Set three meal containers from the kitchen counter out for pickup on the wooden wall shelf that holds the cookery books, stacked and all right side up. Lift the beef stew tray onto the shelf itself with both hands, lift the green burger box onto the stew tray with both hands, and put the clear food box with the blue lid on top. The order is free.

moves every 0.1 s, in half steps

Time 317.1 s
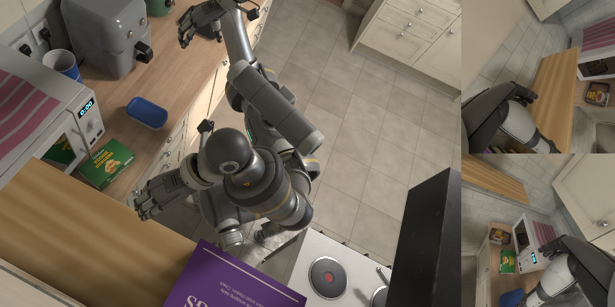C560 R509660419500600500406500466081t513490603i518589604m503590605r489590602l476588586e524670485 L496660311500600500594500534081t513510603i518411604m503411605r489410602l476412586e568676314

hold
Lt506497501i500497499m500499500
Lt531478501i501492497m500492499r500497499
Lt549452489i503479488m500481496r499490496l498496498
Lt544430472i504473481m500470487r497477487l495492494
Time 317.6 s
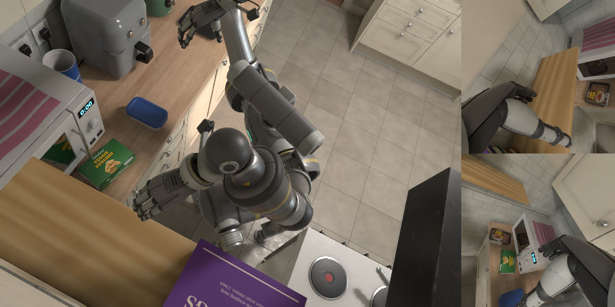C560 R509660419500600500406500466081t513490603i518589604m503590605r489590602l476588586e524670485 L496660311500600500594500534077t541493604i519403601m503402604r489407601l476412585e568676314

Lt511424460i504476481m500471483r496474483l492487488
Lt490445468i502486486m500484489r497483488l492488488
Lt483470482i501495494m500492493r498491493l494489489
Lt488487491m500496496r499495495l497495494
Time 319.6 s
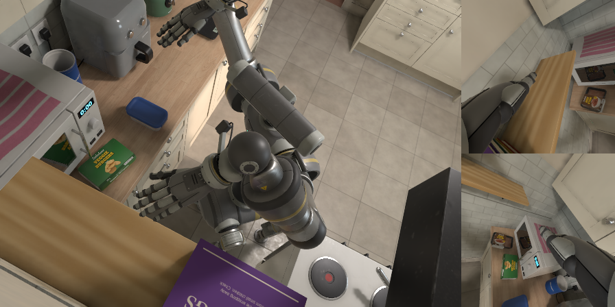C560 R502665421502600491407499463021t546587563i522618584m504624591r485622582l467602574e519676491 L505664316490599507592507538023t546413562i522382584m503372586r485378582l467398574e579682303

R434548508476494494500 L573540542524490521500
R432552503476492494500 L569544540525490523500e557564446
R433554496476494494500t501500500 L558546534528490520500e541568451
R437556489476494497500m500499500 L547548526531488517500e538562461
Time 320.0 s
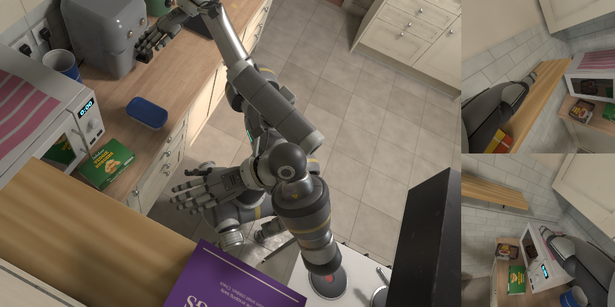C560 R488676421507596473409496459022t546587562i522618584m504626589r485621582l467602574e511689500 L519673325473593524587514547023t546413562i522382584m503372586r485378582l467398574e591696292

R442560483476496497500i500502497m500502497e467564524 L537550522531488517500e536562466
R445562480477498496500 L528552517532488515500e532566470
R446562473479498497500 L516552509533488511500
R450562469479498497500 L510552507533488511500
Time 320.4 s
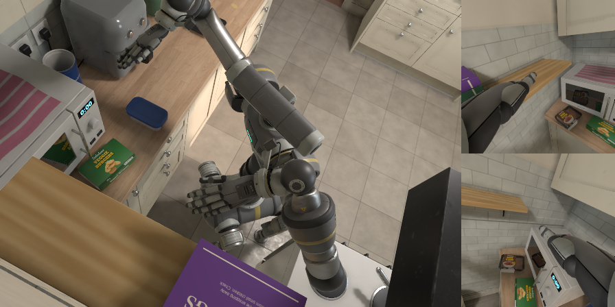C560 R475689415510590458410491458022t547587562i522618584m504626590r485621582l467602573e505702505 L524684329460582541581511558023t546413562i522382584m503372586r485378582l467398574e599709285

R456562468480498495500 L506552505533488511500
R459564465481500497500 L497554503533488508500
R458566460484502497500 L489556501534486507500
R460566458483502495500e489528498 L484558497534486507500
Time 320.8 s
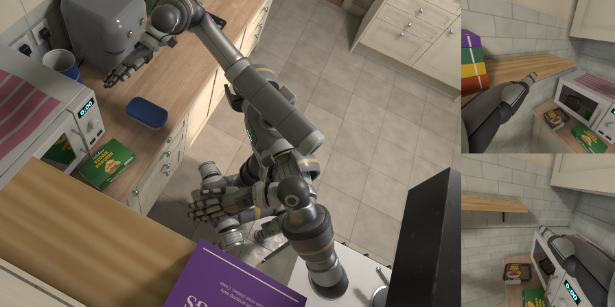C560 R466703407513583446410488459022t547587562i522618584m504626590r485621582l467602573e501711506 L524695331449566555574501567023t546413562i522382584m503372586r485378582l467398574e607721283

R462566458483502495500e487526496 L483558495534486507500
R465566458484502497500e483528492 L477558496533486505500
R467566456486502495500e481526488 L471558496534486504500
R467566456486504495500e481524485 L466560493534484504500
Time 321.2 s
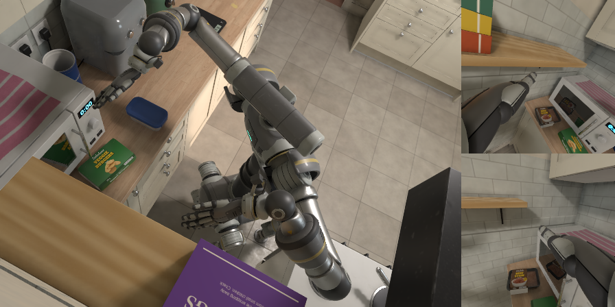C560 R458717398515575436409486462022t547587562i522618584m504626590r485621582l467602573e497717505 L518707330440548564567486573023t546413562i522382584m503372586r485378582l467398574e614730283

R468566455488504495500e478522480 L464562492533484503500
R469568456488504495500e476522476 L461564492533484503500
R468568455488506492500 L454564491533482503500
R469568456488508492500 L450564493533482503500
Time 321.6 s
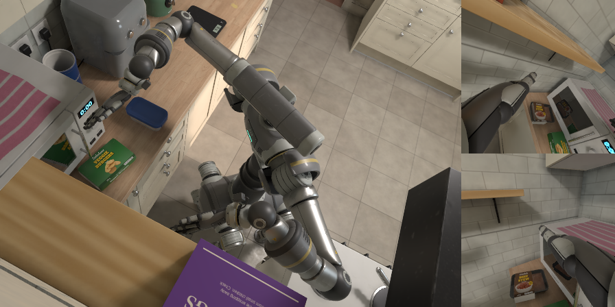C560 R452731388516569429407487466022t547587562i522618584m504626590r485621582l467602573e492722500 L509720328431530566558468575023t546413562i522382584m503372586r485378582l467398574e616734283

R471568458490508493500 L449566494533482503500
R471568458491508492500 L444570493533482503500
R471570458492508490500 L439572496531480501500
R470570459492508490500 L435574498531480501500
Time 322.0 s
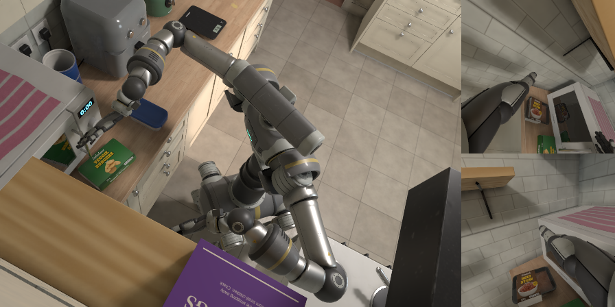C560 R445746378516563424404491473022t547587562i522618584m504626590r485621582l467602573e487728493 L497735327422513561549451572023t546413562i522382584m503372586r485378582l467398574e610735281

R476554470494506492500 L446558500524484500500
R488530484497504494500 L469532502511490499500e466518493
R497512494 L487512502504494501500e480532495
R498508496499502499500 L493512499504496501500e486538498
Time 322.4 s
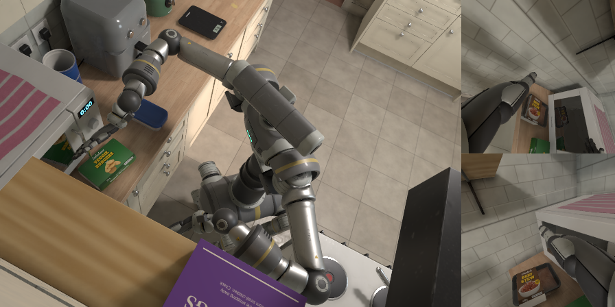C560 R442754374516560421403494476022t547587562i522618584m504626590r485621582l467602573e484733488 L489743327417506556543443570023t546413562i522382584m503372586r485378582l467398574e602738280

R494510495500502497500e497498494 L490512499504496498500e484536499
R494512495500502497500 L487512499504496498500e484534499
R496508496 L490510499504496501500e486532501
R497510497499502499500 L492512500e487530502
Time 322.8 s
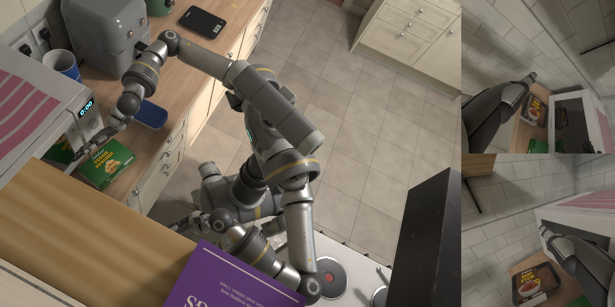C560 R441756373516559421403496477022t547587562i522618584m504626590r485621582l467602573e484733487 L487745327416504554541441569023t546413562i522382584m503372586r485378582l467398574e598745280

R496512496 L489514501503498500500e489528501
R495510493500502497500 L489512501504496501500e486526504
R497510494500502497500 L490510502504496501500e483526504
R497510494 L490510499503498500500e486526504
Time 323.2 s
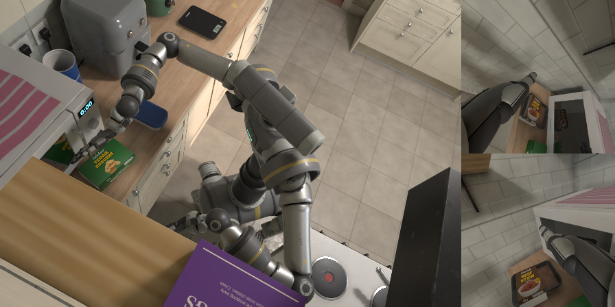C560 R440758371516558420402497478022t547587562i522618584m504626590r485621582l467602573e483734486 L484748327415502552540440569023t546413562i522382584m503372586r485378582l467398574e595751281

R494512495499502499500 L489512501504498498500e486526504
R494510495 L489514501506496500500e488528505
R489528488498506493500 L471532506509492502500e463568517
R478556477498510487500 L444558511513486504500e434616540
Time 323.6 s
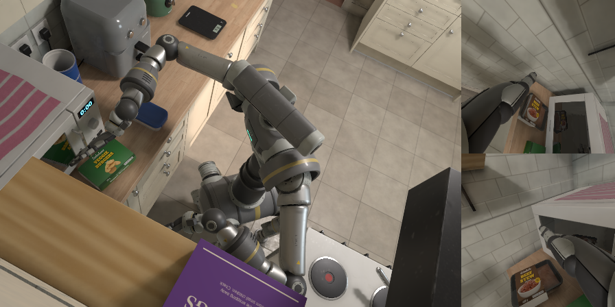C560 R439762370515557419402499481022t547587562i522618584m504626590r485621582l467602573e482737484 L481752328413500549538437567023t546413562i523382584m503372586r485378582l467398574e590760282

R466576472499512483500 L424576518516482503500e421644564
R463576475499514480500 L423578525512482505500e427644587
R468572482499516480500 L434572535506484508500e437636605
R470568486500518482500 L440568540502486510500e449622619
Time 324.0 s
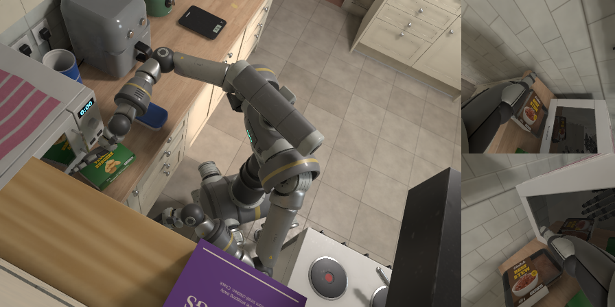C560 R432778364515554417401513491022t547587562i522618584m504626590r485621582l467602573e480744475 L465768332408493538533433566023t546413562i523382584m503372586r485378582l467398574e575790300

R470564489502516483500 L445564540498490509500e464600618
R473550491502512483500 L454552536495492509500e474576609
R483536495502508489500 L470534527496494507500e484552583
R490522496501506493500 L481522518497496503500e491530554
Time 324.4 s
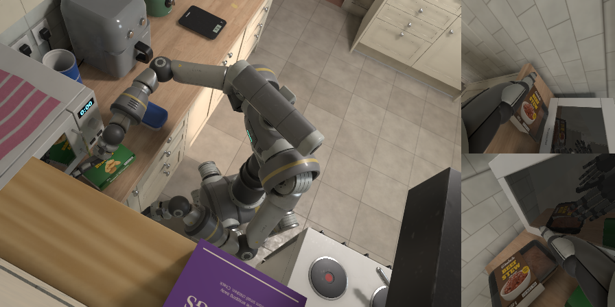C560 R426789362514554417403525500022t547587562i522618584m504626590r485621582l467602573e479749468 L455779340406488533532436570023t546413562i523382584m503372586r485378582l467398574e569808322

R494514497 L489512509499498501500e496514529
hold
hold
hold
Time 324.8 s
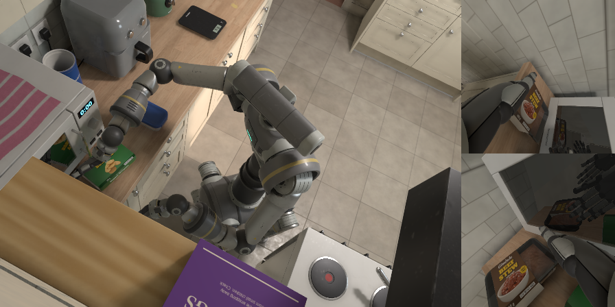C560 R425791362513554417403526501022t547587562i522618584m504626590r485621582l467602573e479750467 L454781341406488532532437570023t546413562i523382584m503372586r485378582l467398574e568809326

R494502497 L493504499
R486508495500502500500 L484508497e492506517
R475516491 L473516491e486510530
R468522487 L463524491e482512538
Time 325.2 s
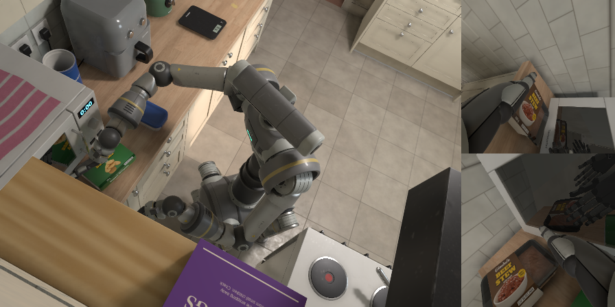C560 R421793361513553416404526502022t547587562i522618584m504626590r485621582l467602573e478750465 L449783340406488532532437570023t546413562i523382584m503372586r485378582l467398574e567810329

R464530483 L458532487e481508536
R465538482 L460536488e481502524
R475540483 L468538487
R485540481 L474540490
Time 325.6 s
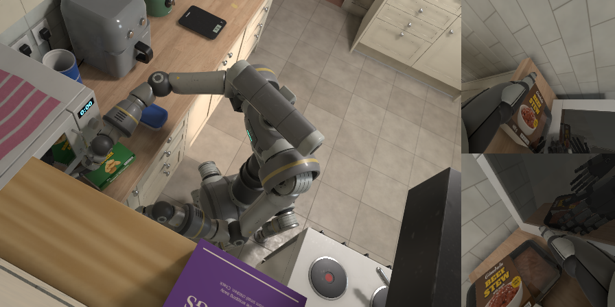C560 R415801357513554417404526502022t547587562i522618584m504626590r485621582l467602573e478754456 L441791337406487532532437570023t546413562i523382584m503372586r485378582l467398574e563811335

R493532481 L478534494
R502524483499502499500 L483524498500502500500
R509510487494502495500 L487514499500504500500
R515500489491500492500 L490508499500504500500
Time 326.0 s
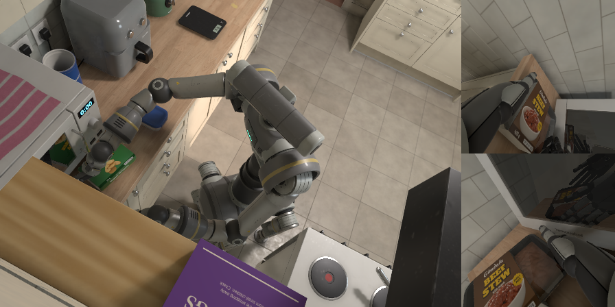C560 R416805353513551415404529502022t547587562i522618584m504626590r485621582l467602573e479757451 L438796336407487534534437570023t546413562i523382584m503372586r485378582l467398574e561811335

R518492492485500487500 L496502496500506500500
R520488496478500483500 L504500490500510500500l500499498
R522486496475500480500 L508500485500512500500
R521486498472500480500 L508500483501512501500m500500501l499499498
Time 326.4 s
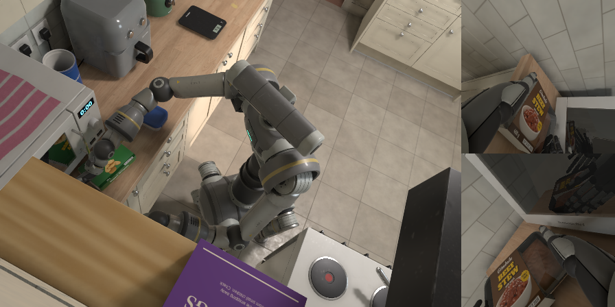C560 R420802353519535408409541497023t547587562i522618584m504627589r485621582l466603572e480760454 L439796334409488540538437568024t546413562i523382584m504371585r485378581l467398573e562809330

R521486498471500479500m500503496l500501498 L508498483501514501500i500498497
R520486499469500478500 L508498483501514501500
R521488498471500479500m500502497 L508498483501512501500m501500500r500501501l498499497
R520490496472500483500m500498501l500501497 L504500487501512501500r500501502
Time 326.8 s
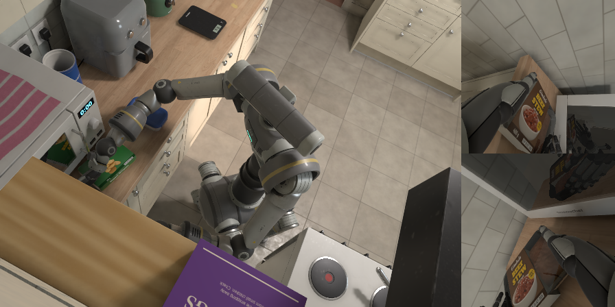C560 R424799353521512403416552488024t547587562i522618584m503629586r485621582l467603572e483768459 L441796330413487548544437564024t546413562i522382584m504370585r485377581l467397572e565805320

R519492493477500487500m500501497 L500500494501510501500m500501500l498499497
R518494489484498491500m500501497l500501497 L497500500501508501500l498499497
R518494486490498493500m500501497r500499501l500501497 L495500506r499501501l498500498
R516496485m500500498r500499501l499500498 L493498510m499502502r499502503l498500497
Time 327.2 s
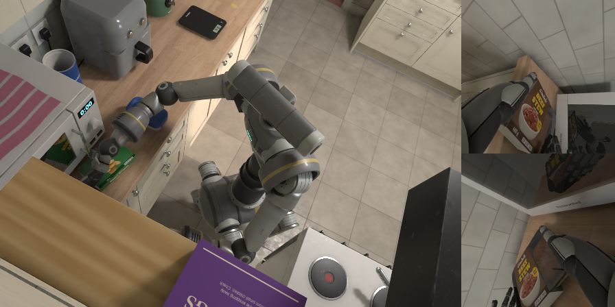C560 R425798353520502402418555484025t547587562i522618584m504631584r485623580l467605570e485773460 L441796329415488551546437563024t546413562i522382584m505370584r486376580l467396570e566802316

R513498485m500497501l499501497 L494498513m499501501r499503503
R513496485m500497501r500499502l499500497 Lm498502502r498503503l498499497
R515494486m500498499l498501497 L499494513m498502501r498503503l499502500
R516488488m500499499r500498503l498501497 L503488511m497503502r498504504l500501500
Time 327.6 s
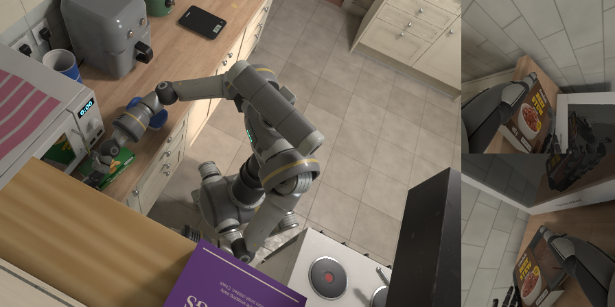C560 R426798352520502402418556484025t547587562i522618584m504632579r485626577l466607566e484772460 L441796329415489551546437563024t546413562i522382584m505369584r486376579l465396568e566802316

R522476488m500498501r500496505l499497501 L509478508m497502501r498505505l501501503e505492488
R526464489m500497504l499497502 L513466506m498503502r498505505e506490484
R526450492496496499500m500496505l500495505 L516452509m498502500r498504505l501501504e505490486
R528440496m500496506r501494507l500498504 L515442516r498505505l501502503e501490487
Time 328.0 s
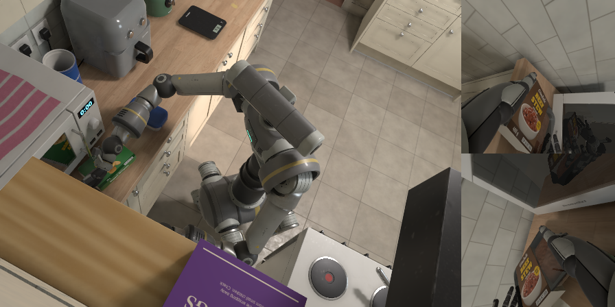C560 R429790352520501402419556484025t547587562i522618584m503632579r484626577l466605566e482766464 L444788329415489551546437563025t546413562i522382584m503368582r485376578l466395569e567801313

R529424504m501496506r501494508l500498504 L514428523m499501499
R530416511m501496506r501493508l500498504e486418533 L516416530m499501499l501502502
R531408522m501495507r502493509l500497504e494418540 L515408540m500502501r499505507l501503503
R531404531r502491510l500497505e502430548 L514404547r499506508l501503504
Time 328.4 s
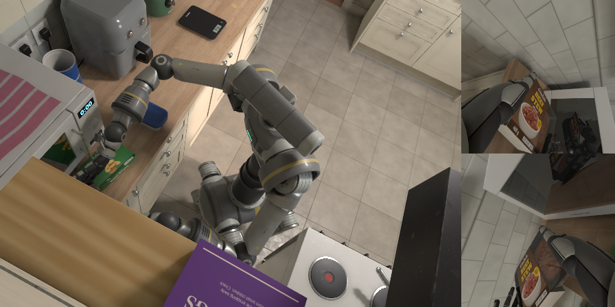C560 R433773358520501402419556484025t547587562i522619584m503631582r485624579l466605568e479748471 L448772335415489551546437563025t546413562i522382584m503369580r485375578l466395569e565798311

R531402534m501495506l500497504e508444551 L514400553m500503503r499507509l501504505
R533402535m500495506r501491510l500497504e513454552 L516400554m500503504r499509510l501504505
R533400535m500495506l500497504e515460549 L514400556m500503505r499509510l501504505
R533400535m500495506r500491509l500496504e518464546 L514398556m500503505r499509510l501504505
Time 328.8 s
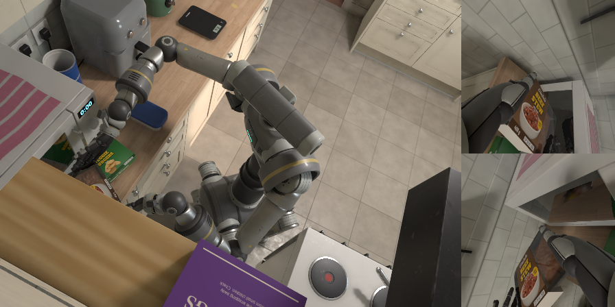C560 R437753368520502402418556485025t547587562i522619584m504630583r486623580l467604570e482736483 L452751344414490551545437563024t546413562i522381584m503370582r485376579l467395570e556793312

R531400534m500495507l499498503e519468542 L516398557m500503505r499510511l500505505
R531400534r500491509l499497503e519472539 L516400557m500503505l500505505e428476540
R531400534i500500499m500494507r500491509l499497503e519474536 L513400557m500504505r498511511l500505505e425474548
R531402534e520476532 L513400557i500500499m501504505l499504505e427458539
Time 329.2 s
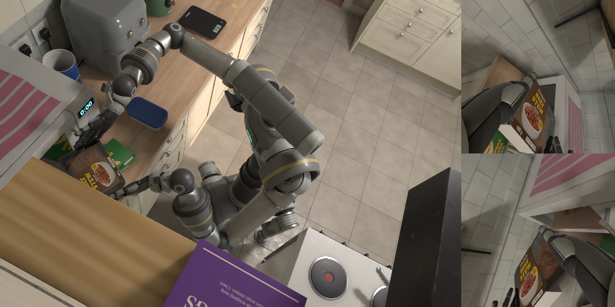C560 R441732378519502402418556485024t547587562i522618585m504630584r486623581l466603571e487729493 L456731354414490551545437564024t546413562i522381584m503370584r486377581l468397571e542785317

R533400532m499494507e518476527 L516400557l499505505e432442530
R533404529i500500499m499493508r500490509l499497504e517478523 L514404556m501504505l499504504e436438532
R528416525i500504496 L510416552i500500499r498511510l498504504e446442530
R524430519m499492508r500490510 L508430545i500496496m500504505e460444518
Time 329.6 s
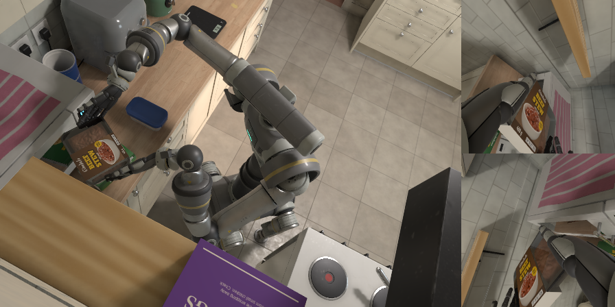C560 R444714387519502402418555485024t547587562i522617585m504630584r486622581l466604571e492723499 L460713363414490550545437564023t546413562i522384587m504370584r486378581l467397572e529771322

R522450509l500497503 L505450534m500504506e474460511
R520466499m499492508r499490510l500497503 L501466525l498503503e484478512
R515482492i500500499 L498482520
Li500500499m501504505
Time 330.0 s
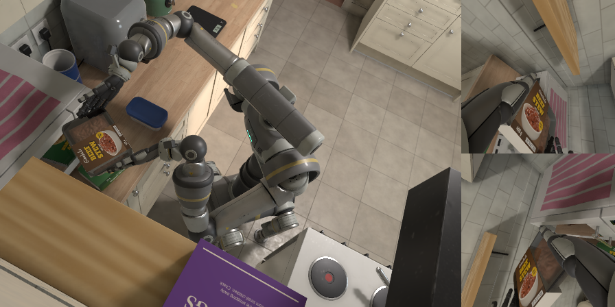C560 R446709389519502402418555485024t547587562i522619584m504630585r485622581l466603572e493721501 L461707365414490550545437564025t546413562i522380583m504370585r485378581l467397572e525764322

R513496485
Ri500500499 Lr498511510
Ri500500499m499492509 Li500500499m500505505
R513496485i501503496 L495494512i500500499
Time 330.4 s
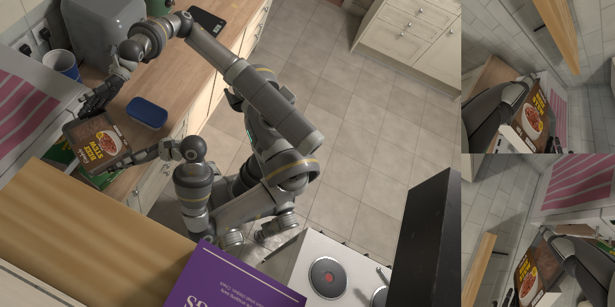C560 R446708389519502402418555485023t547587562i522616587m504630585r485622581l466603572e493721501 L461707365414490550545437564023t546413562i522383586m504370585r486378581l467397572e525764322

R515486486e494506492 L496484513i501497496r498511511l498503502e496510529
R518470486494492500500m499491509r499490510e495504488 L501470514506506508500m500504504e497508551
R519456488i500503496e499494483 L502456515m500505505e505498563
R519446488e502484480 L501448514i500497496e509486565
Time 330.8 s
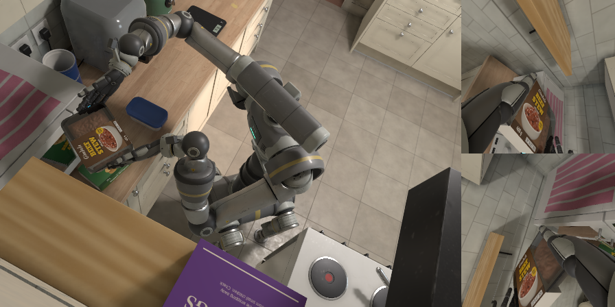C560 R447701390520503402417554485024t547587562i522618585m504630585r485622582l466603572e494720500 L462700366415489551546438564024t546413562i522382585m503370584r485378581l466397571e525763330

R515442486494494497500m500492508e502480477 L496442513506504505500m501506506l498502502e508474566
R511450485m500491508e502478477 L492450512r497512511e509474559
R508458483m500491509e502476480 L489458512m501506506e512476549
R508462483e502476480 L491462510m500506507l499502503e513478542
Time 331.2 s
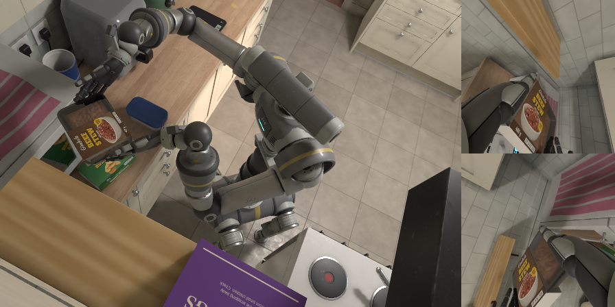C560 R447690390520503402417554485024t547587562i522618585m504629585r485622582l466603572e495714497 L462689366414489551546438564023t546413562i522382585m504371585r485378581l466397571e527755340

R510460482m499491509l501498502e500476482 L492462512m500507507r497512511e512476540
R509462484494494495500e500476482 L492462512l499503503e511476542
R509464484e499476483 L489464512m500506507l499502502e509474541
R508466483e499476483 L489466512m500507507e508474539
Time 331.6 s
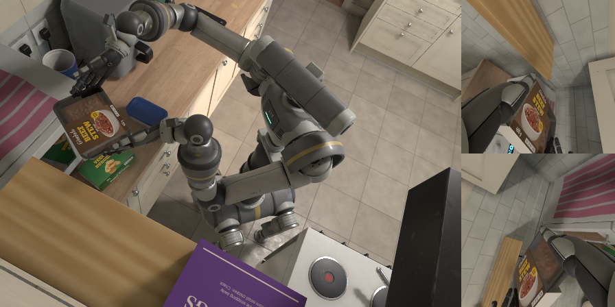C560 R446682390519502402417554485024t547587562i522618585m504629585r485622582l467603572e496708495 L462681366414489550545438564023t546413562i522382585m504371585r485378582l466397572e529747346

R509464481e498476482 L491464510507506504500l500502502e505474542
R509464481m499491509e495478482 L491464510m500506507e504472544
R509464484496494496500e495478482 L491464513m500506507e501472547
R509464484e492482482 L491464513507504504500r497512511e500474551
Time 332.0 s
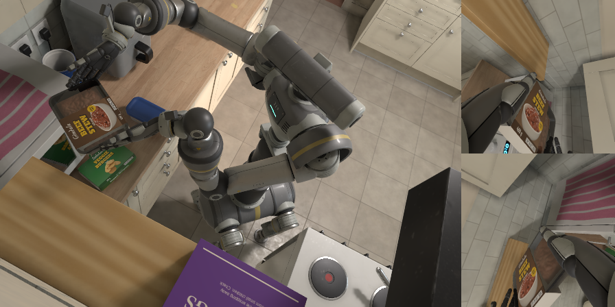C560 R446675390519503402418555486024t547587562i522618585m504629585r485622582l467603572e496701493 L461673365414489551545438564023t546413562i522382585m504371586r485378582l466397572e530740353

R510470482e492486485 L491472513e500478554
R512482484e492496488 L494482513e501488555
Rr499490509e494508489 Le501500544
Rm499491510 Lm500506506
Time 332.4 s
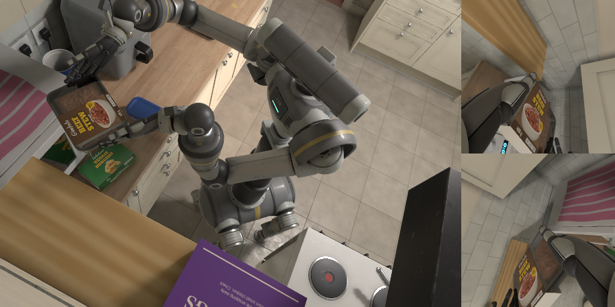C560 R446672390519503402418555486024t547587562i522618585m504629585r485621582l467603572e496699492 L461670365414490550545437564023t546413562i522382584m504371586r485378582l466397572e530737361

Ll500501502
hold
Rm499489510
Rm499488511r499491509 Ll500501501
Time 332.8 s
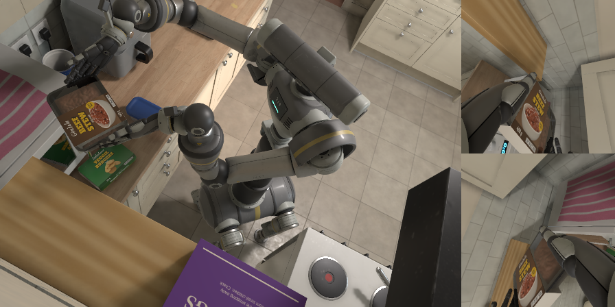C560 R446672390519503402418555486024t547587562i522618585m504629586r485621582l467603572e496699492 L461670365414490550545437564024t546413562i522382584m504371585r485378582l466397572e530737361

R512494481m499489510 L493494510l500502502
R511492470494490497500m499491509 L494492500l500501501e500498494
R512488454r499491508l500499502 L496486483506504505500e500494473
R511480431494488495500 L495480463506502505500e501486445
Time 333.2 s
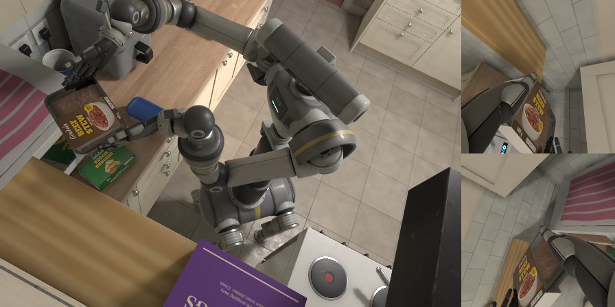C560 R445671385520503402418555484024t547587562i522618585m504629585r485622582l467603572e495699489 L461669361414490549544437564023t546413562i522382584m504371586r485379582l467398573e530736358

R511474413494488495500 L496476445506500505500e507480420
R512472395494486497500l500498502 L501474428506498505500e516474401
R515476385494484497500l500496504 L506476419506496505500l500500499e527476395
R521482379494482497500m499490509r499490509l500499501 L510484415506494505500m499506506l500500499e539480395
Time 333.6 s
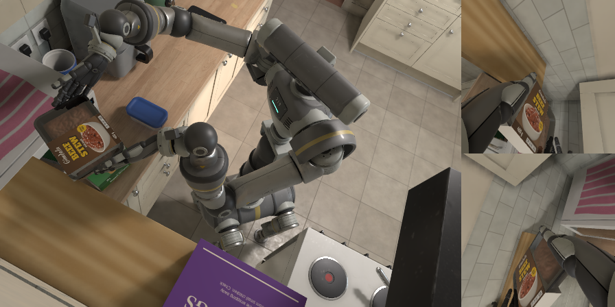C560 R445666366527502404419555479024t547587562i522618584m504629585r485621582l467603572e490694473 L463664343411489544540437567023t546413562i522382584m504371586r485379582l467397573e534730336

R525488380494480497500m499490509l500498501 L514490413506492505500l500500499e537488420
R529494381493480496500r499491509l500499500 L517498416504492504500l500500499e531502450
R531502385494480495500m499490509 L520502421504492504500l500500498e527512467
R531506388496480496500m499490510r499492509l500499501 L519508425506492505500l500499497e527518473
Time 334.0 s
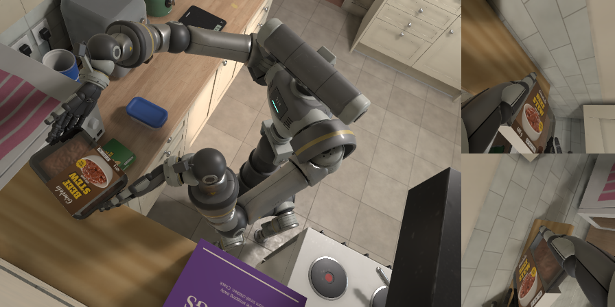C560 R448666344536502407422556471024t547587562i522618584m504629585r485621582l467602572e490691452 L468664323407490535533437570023t546413562i522382584m504371586r485379582l467397573e541728321

R533510395496480496500 L519512431505492507500r497511510l500499496
R535512405494480497500 L518516438505492507500l500498496
R533516419494482497500r499490510 L516518450505494507500l499498495
R528518433494486495500r500489510l500499502 L510520466504496504500l499500500
